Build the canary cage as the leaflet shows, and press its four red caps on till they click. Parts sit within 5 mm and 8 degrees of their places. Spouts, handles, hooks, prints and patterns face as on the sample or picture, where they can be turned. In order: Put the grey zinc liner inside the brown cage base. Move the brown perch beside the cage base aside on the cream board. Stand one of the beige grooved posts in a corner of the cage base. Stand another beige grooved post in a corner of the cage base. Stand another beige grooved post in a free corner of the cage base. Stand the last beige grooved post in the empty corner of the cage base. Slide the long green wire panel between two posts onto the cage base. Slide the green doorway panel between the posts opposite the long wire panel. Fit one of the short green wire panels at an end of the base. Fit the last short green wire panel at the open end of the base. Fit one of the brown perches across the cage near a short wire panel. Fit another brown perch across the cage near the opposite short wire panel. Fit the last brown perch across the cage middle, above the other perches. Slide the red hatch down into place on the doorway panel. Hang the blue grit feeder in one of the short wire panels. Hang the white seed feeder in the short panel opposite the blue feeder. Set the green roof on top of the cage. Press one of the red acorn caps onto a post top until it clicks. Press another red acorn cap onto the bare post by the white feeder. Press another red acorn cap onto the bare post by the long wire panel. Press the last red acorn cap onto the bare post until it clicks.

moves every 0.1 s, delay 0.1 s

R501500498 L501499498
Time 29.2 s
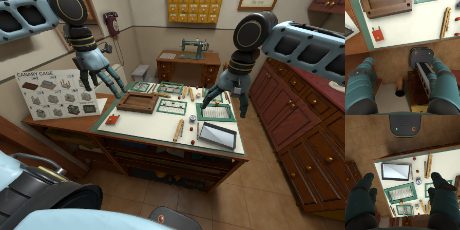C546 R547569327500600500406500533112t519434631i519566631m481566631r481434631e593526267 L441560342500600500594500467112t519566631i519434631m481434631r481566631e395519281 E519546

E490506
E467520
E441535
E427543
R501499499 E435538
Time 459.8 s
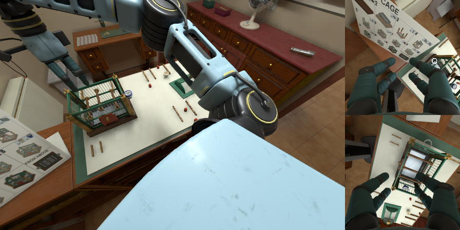C557 R423563324502600495423504564054t519465631i519535631m481534631r481466631e500528333 L371553258472593524522482596027t519521631i519478631m481479631r481521631e391549189 E450557

B497501572
B497501566
B498501559
B498501550
B499501539
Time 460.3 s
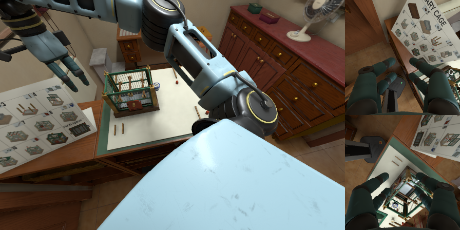C557 R423563324502600496423504564054t519465631i519535631m481534631r481466631e499528333 L370553259472593524522482596027t519521631i519478631m481479631r481521631e392549188 E450557

B499501528
B499500516
hold
hold
hold
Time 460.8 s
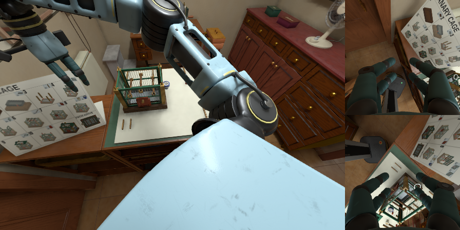C557 R423563324502600496423504564054t519465631i519535631m481534631r481466631e496528333 L371553259472593524522482596027t519521631i519478631m481479631r481521631e392549186 E450557

hold
hold
hold
hold
hold
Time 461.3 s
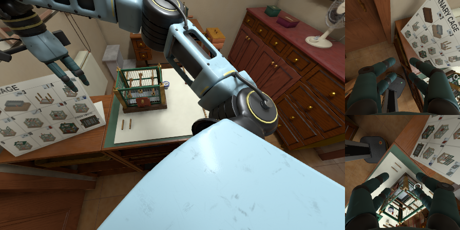C557 R423563324502600495423504564054t519465631i519535631m481534631r481466631e496528333 L370553259472593524522482596027t519521631i519478631m481479631r481521631e392549186 E450557

R504490510499508500500
R506481521498516500500
R509480534497527501500
R513485544497535501500
R516493550497540500500
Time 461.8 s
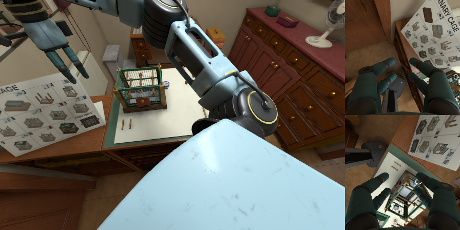C557 R424559331500600493437506577054t519465631i519535631m481534631r481466631e497527333 L370553259472593524522482596027t519521631i519478631m481479631r481521631e392549186 E450557

R519500553496543499500
R521505553496543499500
R524508553496543499500
R527511553497543499500
R529513552497543498500
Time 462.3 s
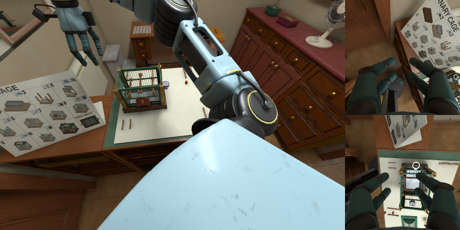C557 R432559352496599488489511599054t519465631i519535631m481534631r481466631e504528337 L370553258472593524522482596027t519521631i519478631m481479631r481521631e392549185 E450557

R532515551497544497500
R534517550496544497500
R537519549497543497500
R539520548497543497500
R542521546497543497500
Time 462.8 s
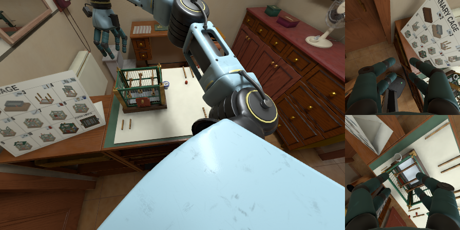C557 R444566372492599487547515587054t519465631i519535631m481534631r481466631e512532343 L370553258472593524522482596027t519521631i519478631m481479631r481521631e392549185 E450557

R544522544497543497500
R547523543497543496500
R550524542497543496500
R552524540497543496500
R554525538497543496500
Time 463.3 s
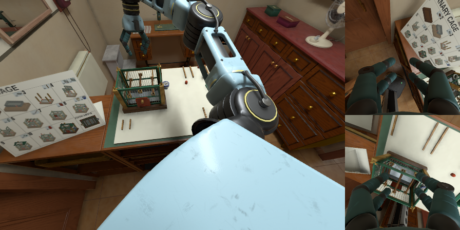C557 R461575390489599488588515544054t519465631i519535631m481534631r481466631e523536347 L370553258472593524522482596027t519521631i519478631m481479631r481521631e392549185 E450557

R556526535497543495500
R559526534498543495500e529508503
R561527531498543495500
R563527529498543495500
R565527526498543495500
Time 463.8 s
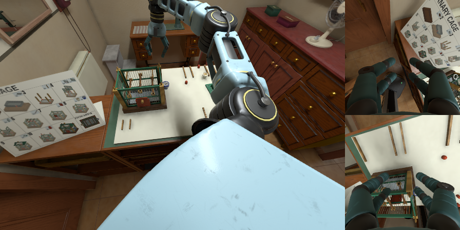C557 R484586404488599491599510486054t519465631i519535631m481534631r481466631e536540349 L370553258472593524522482596027t519521631i519478631m481479631r481521631e392549185 E450557

R567528524498544495500
R570528521499544495500
R571528519499543494500
R573529516499543494500
R575529513500543494500
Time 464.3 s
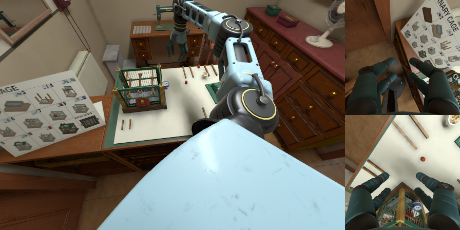C557 R511597414491599494574503433054t519465631i519535631m481534631r481466631e548545348 L370553259472593524522482596027t519521631i519478631m481479631r481521631e392549185 E450557

R576531510500543494500
R577532507501543494500
R576534504501541494500
R571535501501538494500
R555532499501529496500
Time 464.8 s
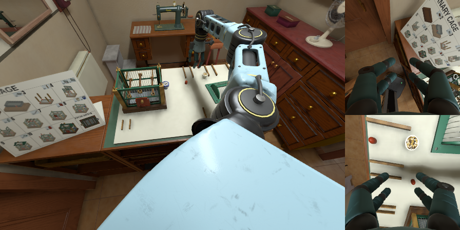C557 R540610418496600498524499403054t519465631i519535631m481534631r481466631e560549345 L370553259472593524522482596027t519521631i519478631m481479631r481521631e392549185 E450557

R538528498501520497500
R522520498501512498500
R513514498501507498500
hold
R504504499
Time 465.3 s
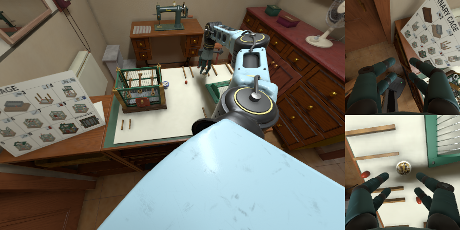C557 R553620418500600499500499400054t519465631i519535631m481534631r481466631e564552343 L370553259472593524522482596027t519521631i519478631m481479631r481521631e392549185 E450557

hold
hold
R500499498
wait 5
R499498497
R498498497
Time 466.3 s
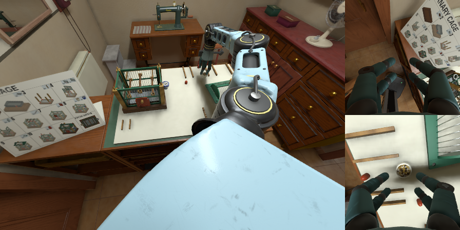C557 R554621418500600500500500400054t519465631i519535631m481534631r481466631e564552343 L370553259472593524522482596027t519521631i519478631m481479631r481521631e392549185 E450557

hold
hold
hold
R500500498
R500507497500501500500
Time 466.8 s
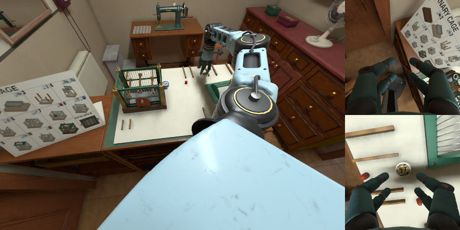C557 R554621418500600500500500400054t519465631i519535631m481534631r481466631e565552343 L370553259472593524522482596027t519521631i519478631m481479631r481521631e392549185 E450557

R500515497501501500500
R500519497
R501520498
R501515498
R500510498
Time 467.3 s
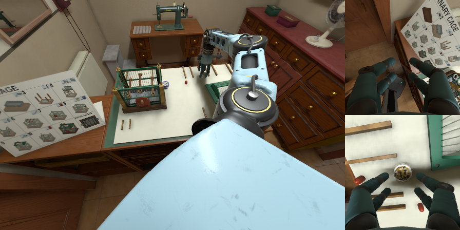C557 R554627417500600500499500400054t519465631i519535631m481534631r481466631e564553343 L370553259472593524522482596027t519521631i519478631m481479631r481521631e392549185 E450557

hold
hold
hold
Rt500506500i500494500m500494500r500506500
Rt500512500i500488500m500488500r500512500
Rt500512500i500488500
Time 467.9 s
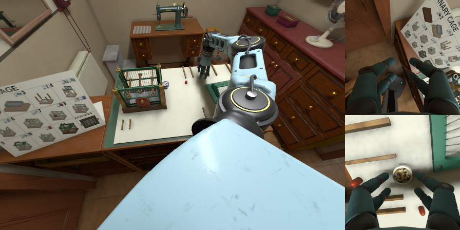C557 R554629417500600500499500400052t519466631i519534631m481534631r481467631e564554343 L370553259472593524522482596027t519521631i519478631m481479631r481521631e392549185 E450557

Rt500512500i500488500m500488500r500512500
Rt500502499i500496499m500497499r500503499
Rt500507498i500487496m500491497r500509497
Rt500512495i500478492m500484494r500515494
Rt500514495i500477491m500483493r500517493
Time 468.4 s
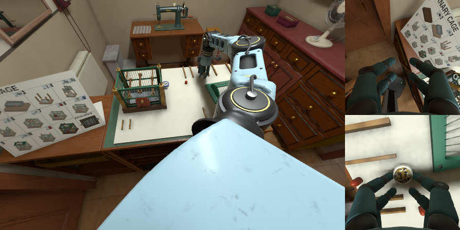C557 R554629417500600500499500400035t519475631i519526631m481521630r481480630e564554343 L370553259472593524522482596027t519521631i519478631m481479631r481521631e392549185 E450557

R501498498t500517494i500475491m500485494r500515494
R501494498t500517495m500492497r500508497
R501488498
R500480499r500504499
R500476499
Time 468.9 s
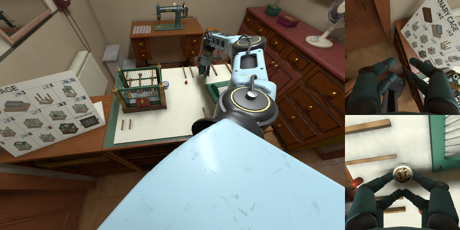C557 R554628417500600500499500400033t519476630i519525631m481506625r481494625e564554343 L370553259472593524522482596027t519521631i519478631m481479631r481521631e392549185 E450557

R500480498
R500487498
hold
hold
hold
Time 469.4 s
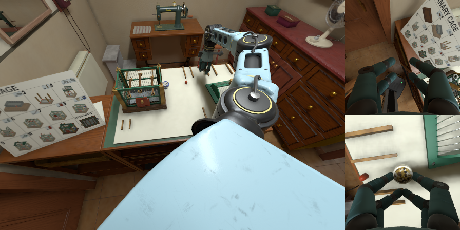C557 R554622417500600501499501400033t519476630i519525631m481506625r481494626e566552343 L370553259472593524522482596027t519521631i519478631m481479631r481521631e392549185 E450557

hold
R494485496
R486471493
R471457486
R457450481
R444449475
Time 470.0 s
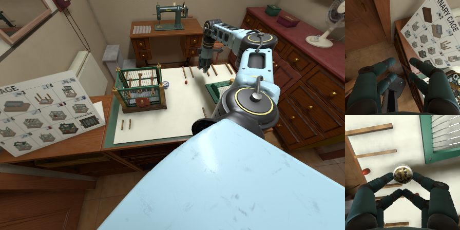C557 R550615416500600501499501400033t519476630i519525631m481506625r481494626e568551341 L370553259472593524522482596027t519521631i519478631m481479631r481521631e391549185 E450557

R436450472500499500500
R431454470
R429457469499498499500
R427460468499497499500e474486511
R425462467500497499500e468482513
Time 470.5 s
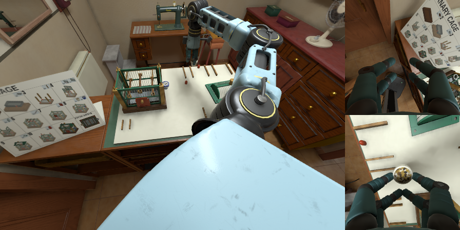C557 R526596406500600501500501400033t519476630i519525631m481506625r481494626e568548342 L370553259472593524522482596027t519521631i519478631m481479631r481521631e392549185 E450557

R424465466500497499500e462482514
R423467466500497499500e457484513
R423470466500497499500e453483511
R422472466500496499500
R422475465
